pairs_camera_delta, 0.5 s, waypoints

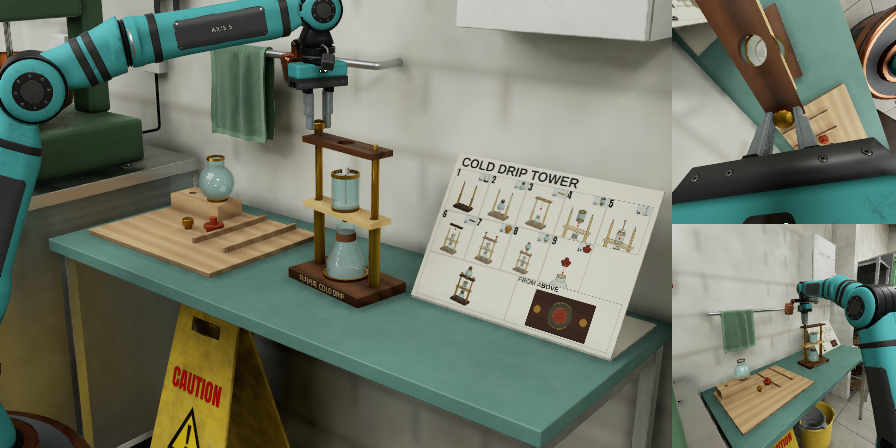R -35 -204 1787, 0 95 31, -89 15 -44, 26. Camera 1466, 0 -95 -31

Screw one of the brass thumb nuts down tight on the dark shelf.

position x=-1 y=+1 z=-1 rotation rx=+0.1 ry=+66.7 rz=+21.9 grip=-26
